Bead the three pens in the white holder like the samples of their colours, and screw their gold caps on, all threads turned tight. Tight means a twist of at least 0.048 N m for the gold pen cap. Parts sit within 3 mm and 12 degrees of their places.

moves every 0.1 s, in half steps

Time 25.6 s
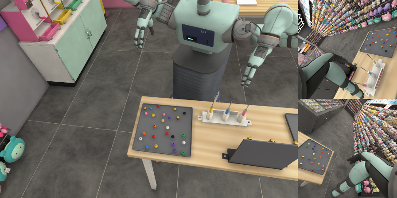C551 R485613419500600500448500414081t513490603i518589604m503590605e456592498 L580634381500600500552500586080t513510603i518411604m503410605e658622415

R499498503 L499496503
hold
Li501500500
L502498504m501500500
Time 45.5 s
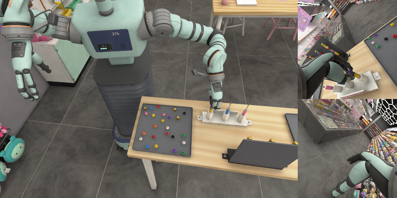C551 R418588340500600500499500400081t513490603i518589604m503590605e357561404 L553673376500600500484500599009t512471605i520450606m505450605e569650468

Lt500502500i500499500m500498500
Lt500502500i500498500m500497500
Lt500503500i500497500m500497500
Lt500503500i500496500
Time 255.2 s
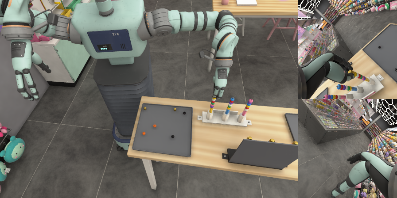C551 R418588340500600500499500400081t513490603i518589604m503590605e356562404 L553654377499600501516499599006t513470604i520450606m505452605e575627468

L499498503499606498500
L501496502497606499500
L500496500500606500500e505492436
L498496501500606500500
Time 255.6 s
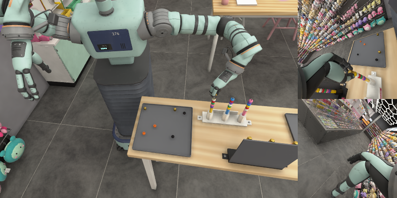C551 R418588340500600500499500400081t513490603i518589604m503590605e356561404 L553654376500600501582500557006t513470604i520450606m505452605e576629459

L498496501500590500500t500490497i499506498m500504498
L497496504500516500500t500497499i500502499m500501499
L495496504499438498500t500501500i500499500m500499500
L497494508499402498500t500501500i500498500m500499500
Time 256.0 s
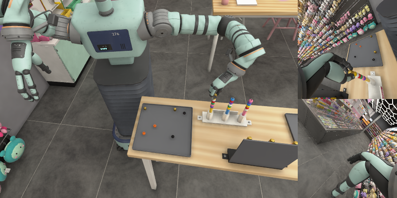C551 R418588340500600500499500400081t513490603i518589604m503590605e356561404 L553654376500600501579499561008t513471605i521450606m505451605e576627457

L499494507500394500500t500501500i499498500m500498500e495514560
L497496504500394500500t501502500i500497500m500498500
L496496500499396498500t501504500i500496500m500496500
L496496500497396499500m500496500e501462515
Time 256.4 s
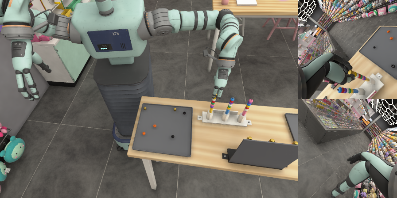C551 R418588341500600500499500400081t513490603i518589604m503590605e356561404 L553654377500600501521499598013t513473605i520447606m506448605e576626468

L496496502498396501500t500502500m500497500
L496496502498396501500m500499500
L496496502500394500500
L496496500500394500500t499501500i500501500
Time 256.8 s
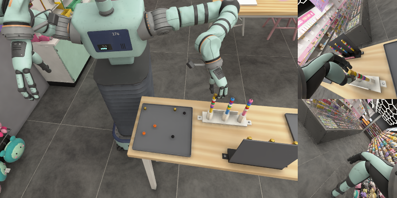C551 R418588341500600500499500400081t513490603i518589604m503590605e357562404 L552654377499600501437499578018t513475605i521445606m506445605e576611462

L497496499500394500500t499497500i499505500m500503500
L497496499500394500500t499495500i499507500m500505500
L498496501499402498500i500507500m500505500
L499494503499438498500t500495500i500507499m500505500
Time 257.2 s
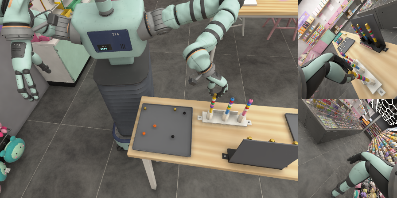C551 R418589340500600500499500400081t513490603i518589604m503590605e357561404 L552654376500600500401500516009t512472605i520451606m506449606e569591442

Lt501500500i500506500m500501500
Lt501494498i499503498m500503498
Lt502489496i499505497m499505497
Li499504497m499504498
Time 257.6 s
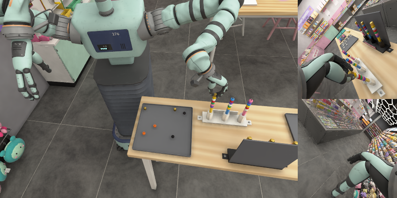C551 R418588341500600500499500400081t513490603i518589604m503590605e357561404 L553654376500600500401500512007t512471604i520453605m505451605e568590440

L496496502
L496496502500520500500
L497496504500560500500
L498498505501592502500
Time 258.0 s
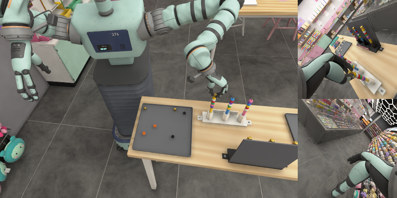C551 R418589340500600500499500400081t513490603i518589604m503590605e357561404 L552654376500600501409499541006t513470604i521452605m505450605e571594445

L500498504500604500500t501490497i498505498m500505498
L500496504498604501500t500489497i498506498e521592592
L499496503498604501500t500488496i498507498m500506498
L500496500500606500500
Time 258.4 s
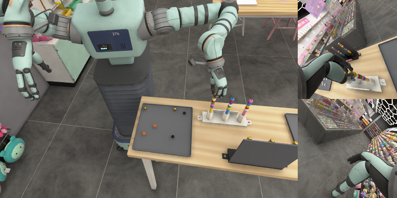C551 R418588341500600500499500400081t513490603i518589604m503590605e357561404 L553654377500600501466499594006t513470604i520452605m505451605e576613464

L500498500500606500500
L501498502498604501500
L499496503498604501500e499540489
L501496502498606501500
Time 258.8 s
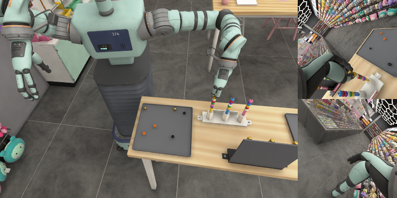C551 R418588340500600500499500400081t513490603i518589604m503590605e357562404 L553654377500600501543500590005t513470604i520452606m505451605e576626467

L500498500500606500500e505504445
L498498501500606500500
L498496501500606500500
L498496501500564500500t500493498i499504499m500503499
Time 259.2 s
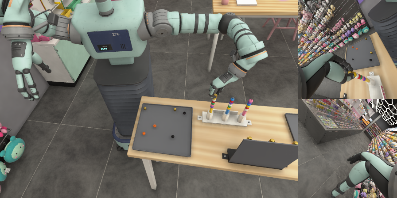C551 R418588340500600500499500400081t513490603i518589604m503590605e357562404 L553654376500600500593500536006t513470604i520452606m505451605e576623454

L499496503500480500500t500499500i500501500m500501500
L498496505499420498500t500501500i500499500m500499500
L497496508499398498500t500501500i500498500m500498500
L498496505500394500500t500502500i500497500m500498500e495508560
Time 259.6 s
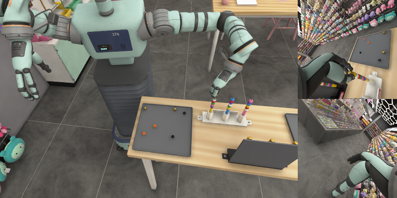C551 R418588341500600500499500400081t513490603i518589604m503590605e356562404 L553654377500600501559499581010t513472605i520451606m505449606e576625463

L496496502500394500500t500502500i500497500m500497500
L496496500499396498500t500504500i500496500m500496500
L496496500499396498500t500502500m500497500e502458504
L496496502498396501500t500502500i500497500m500499500
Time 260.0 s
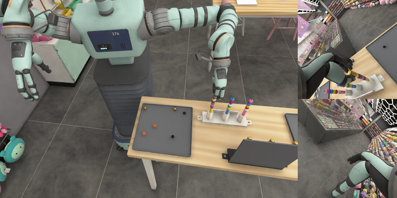C551 R418589340500600500499500400081t513490603i518589604m503590605e357561404 L553654377500600501484499599016t513475605i520447606m505445606e576619469

L496496502498394501500
L496496502500394500500
L497496499500394500500m501500500
L497496499499394498500t500494500i500507500m501505500
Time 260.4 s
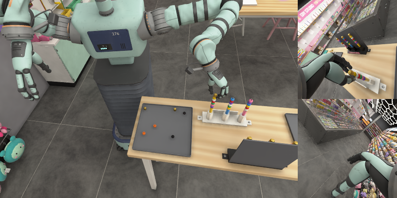C551 R418588340500600500499500400081t513490603i518589604m503590605e357561404 L552654376499600500418499558017t513476605i520446606m505446606e575602455

L498496501499394498500
L496494502500414500500t500494500i500507500m500506500
L497494504502456499500i500508499m500506499
Lt501495498i499504498m500503498
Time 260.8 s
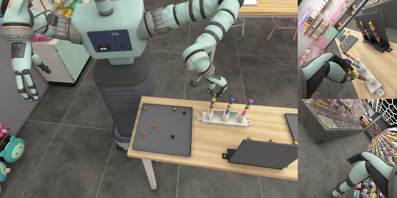C551 R418589340500600500499500400081t513490603i518589604m503590605e357561404 L552654376500600500401500512008t512472605i521453606m506450606e568590440

L500496504500498500500t502489496i498505497m499505497
L499496503500520500500t503484494i498506497m499506496
L499496503500562500500
L497496504500592500500
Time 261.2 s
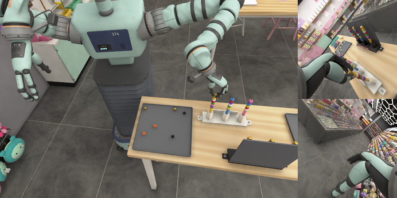C551 R418589340500600500499500400081t513490603i518589604m503590605e357561404 L552654376500600501409500541005t513470604i521453606m505451605e571593445

L498496505498602501500t501487495e532578596
L500496504498604501500
L500496504500606500500
L499496503500606500500
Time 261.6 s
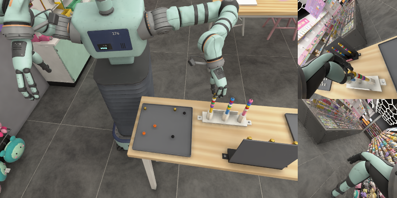C551 R418588341500600500499500400081t513490603i518589604m503590605e356561404 L553654377500600501466499594005t513470604i521452606m505451605e576612464

L500496500498604501500
L500496500499604503500
L501496502500606500500
L499498503498606501500
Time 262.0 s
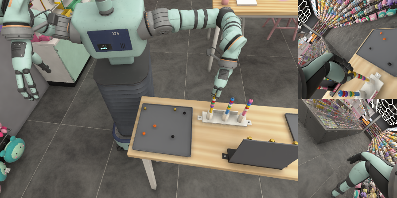C551 R418588340500600500499500400081t513490603i518589604m503590605e356561404 L553654377500600501543499590005t513470604i521453606m505451605e576623468

L498496501498606501500
L498496501500606500500
L498496501500606500500
L498494501498564501500t500493498i499504499m500503499
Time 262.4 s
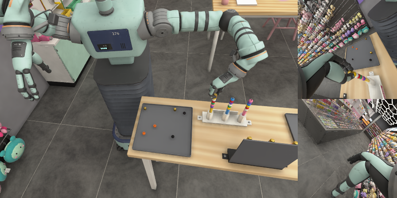C551 R418588340500600500499500400081t513490603i518589604m503590605e356561404 L553654376500600500593500536005t513470604i521453606m505451605e576620455

L497496504500480500500t500499500i500501500m500501500
L496496506501418497500t500501500i500499500m500499500
L497494508499398498500t500501500i500498500m500498500
L498494505498396501500t500502500i500497500m500498500e496510557
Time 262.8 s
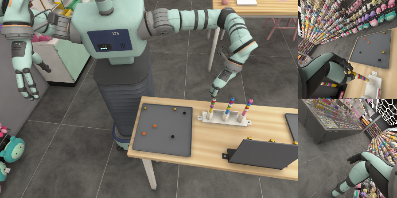C551 R418588341500600500499500400081t513490603i518589604m503590605e356561404 L553654377500600501559499581009t513472604i521451606m505448605e576622463

L496496502500396500500t500502500i500497500m500498500
L496496500500396500500t500503500i500497500m500497500
L496496500499396498500i500497500
L496496502499394498500i499496500m500499500
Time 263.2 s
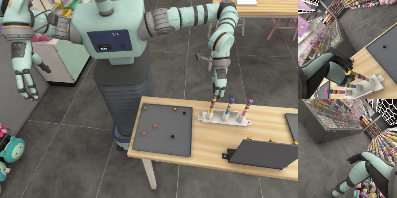C551 R418588340500600500499500400081t513490603i518589604m503590605e357562404 L553654377500600501484499599015t513474604i521447606m505445605e576616469

L496494502498394501500t500501500
L498496501498394501500t500501500i499499500
L497496499499394498500
L497496499499394498500t500495500i500507499m500505500
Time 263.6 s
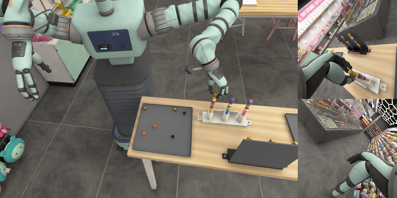C551 R418588340500600500499500400081t513490603i518589604m503590605e357562404 L552654377499600500424499565017t513475604i520445606m505446605e574601455

L497496499500394500500t500495500
L498496501502414499500i500506500m500505500
L499494503502456499500i500505500m500506500
Lt501497499i499501500m500502499
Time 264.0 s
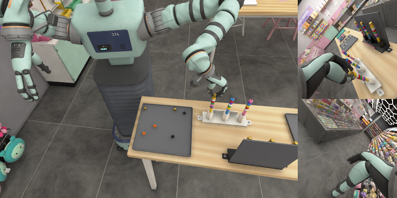C551 R418589340500600500499500400081t513490603i518589604m503590605e357562404 L552654376500600500401500512008t512472605i521452606m505450606e569591440

Lt501492497i499502498m500504497
Lt502486495i498504498m500505496
Li499505498m500506497
L496496502499502498500m499507497
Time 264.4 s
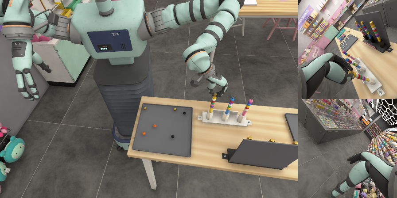C551 R418588340500600500499500400081t513490603i518589604m503590605e357562404 L552654376500600500401500512006t513470604i520452605m506450605e568591440

L497496504500536500500i499506498
L500498504500578500500
L500498504500598500500
L500496504500604500500e527568594
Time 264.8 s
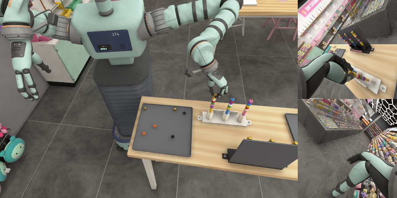C551 R418588340500600500499500400081t513490603i518589604m503590605e357562404 L552654376500600501417499556006t514470604i520452605m504451605e573599452

L500496504498606501500
L499496503498606501500t499489496e506576574
L498498501500606500500
L500496500498606501500
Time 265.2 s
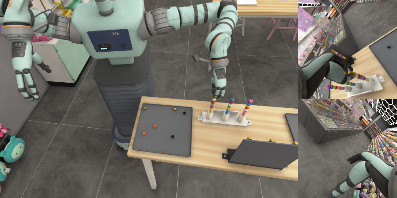C551 R418588340500600500499500400081t513490603i518589604m503590605e356562404 L552654377500600501493499600005t514470604i520452605m504451605e576614468

L501496502498604501500
L501496502498604501500
L500496500498606501500
L500496500500606500500
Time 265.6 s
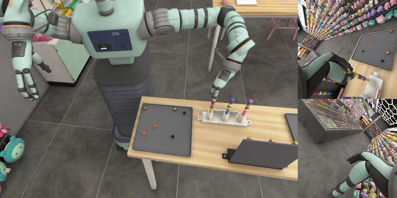C551 R418588340500600500499500400081t513490603i518589604m503590605e357561404 L553654377500600500566500575005t514470604i520452605m504451605e576620465

L498496501500606500500
L498496501500600500500t498491497i499505498m500505498
L498496501500532500500t499496499i500502499m500502499
L499496503500450500500t500501500i500499500m500499500
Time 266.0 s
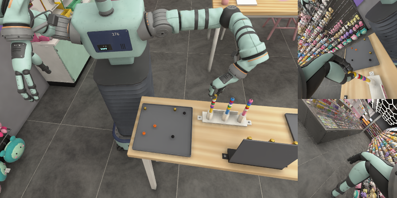C551 R418589340500600500499500400081t513490603i518589604m503590605e356561404 L553654376500600500591500542006t513470604i520452605m504450605e576615454

L499496507501406497500m500499500
L499494507499394498500t501502500i500498500m500498500
L497494504498394501500t501502500i500497500m500498500
L496496502500396500500t501502500i500497500m500498500
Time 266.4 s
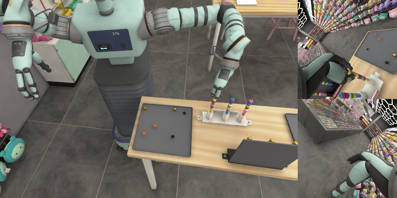C551 R418588341500600500499500400081t513490603i518589604m503590605e356561404 L553654377500600501534499594011t514473604i520450605m504448605e576618468

L496498502500396500500t500502500i500497500m500498500
L496496500499396498500i500497500
L496496502499396498500t499502500m501499500
L496496502498394501500
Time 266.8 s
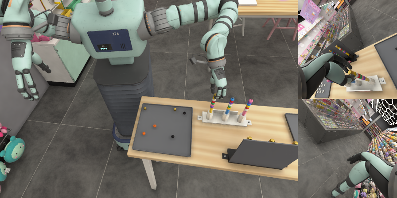C551 R418588340500600500499500400081t513490603i518589604m503590605e357561404 L553654377500600501457499590016t514475604i520446605m505446605e575609467

L498496501498394501500
L497496499500394500500t499500501i500501501m500502500
L497496499501394497500t499496501i500504501m500505500
L498494501501398497500i500505500m500505500
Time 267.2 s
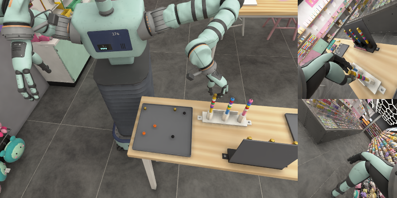C551 R418588340500600500499500400081t513490603i518589604m503590605e357561404 L552654376499600500406499533013t513474605i520448606m505449606e572595448

L498494501501430497500t500494500i500507500m500505500
L499496503502472499500t500493500i500507500m500506500
Lt500497499i499504499m500501499
L500496504500502500500t501493497m500503498
